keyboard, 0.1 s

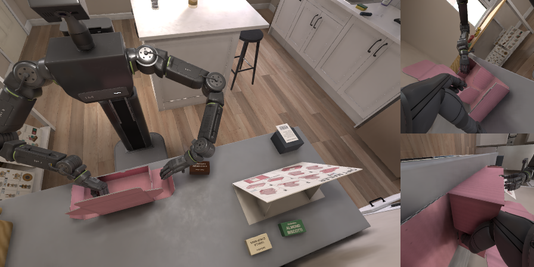R -381 845 180, 9 62 -78, 98 9 18, 0, tips 14 36 101, 18 48 104, 3 49 104, -10 47 102, -23 49 92. L -73 779 294, -22 95 -24, 93 27 23, 81, tips 13 10 103, 18 -89 104, 3 -89 105, -10 -90 102, -24 -86 87. Base. Camera 1689, 6 84 55, 100 -7 0

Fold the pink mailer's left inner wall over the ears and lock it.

L> a1 f1 thumb -1 -5 0 index 0 2 1 middle 0 3 0 ring 0 3 0 little 0 1 1
